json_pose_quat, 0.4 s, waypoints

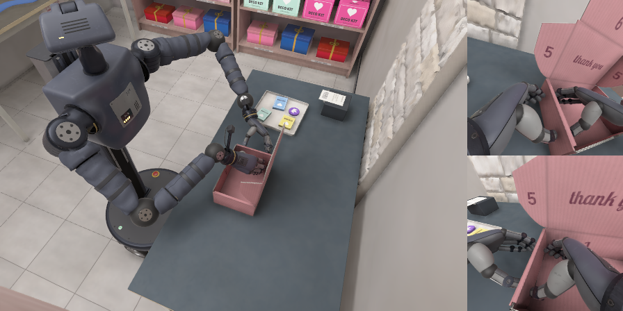R 561 120 38, 0 61 -79, 100 -4 -3, 80, tips 17 -1 124, 22 94 125, 4 95 125, -13 95 122, -28 95 107. L 559 157 55, 0 -85 -53, -100 -3 5, 74, tips 11 -4 124, 19 -95 125, 4 -92 125, -12 -94 121, -28 -96 107. Base. Camera 733 -560 987, -21 57 -80, 93 36 1
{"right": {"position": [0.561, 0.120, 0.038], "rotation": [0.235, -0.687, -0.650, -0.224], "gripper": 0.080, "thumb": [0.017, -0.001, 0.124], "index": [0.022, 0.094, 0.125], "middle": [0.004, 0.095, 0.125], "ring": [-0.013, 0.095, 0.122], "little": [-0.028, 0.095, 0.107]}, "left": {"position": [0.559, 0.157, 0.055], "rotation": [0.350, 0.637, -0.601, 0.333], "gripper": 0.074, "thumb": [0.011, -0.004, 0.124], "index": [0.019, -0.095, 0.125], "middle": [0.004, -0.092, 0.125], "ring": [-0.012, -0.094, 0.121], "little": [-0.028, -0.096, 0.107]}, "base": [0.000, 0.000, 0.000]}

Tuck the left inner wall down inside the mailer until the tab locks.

{"right": {"position": [0.562, 0.124, 0.026], "rotation": [0.248, -0.682, -0.646, -0.235], "gripper": 0.076, "thumb": [0.023, 0.002, 0.125], "index": [0.024, 0.090, 0.126]}, "left": {"position": [0.559, 0.164, 0.058], "rotation": [0.356, 0.628, -0.616, 0.316], "gripper": 0.076, "thumb": [0.015, -0.002, 0.125], "index": [0.021, -0.093, 0.126], "middle": [0.004, -0.093, 0.125], "little": [-0.027, -0.096, 0.106]}}
